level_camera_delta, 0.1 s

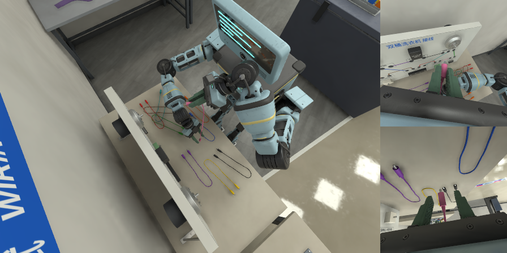R 50 1038 337, 52 74 -42, 63 0 78, 44. L 3 553 318, -74 66 -7, -9 1 100, 12. Base. Camera 1133, -1 93 37, 100 1 0

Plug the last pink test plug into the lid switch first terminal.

R499500500 L500499500500500500489 B500500500
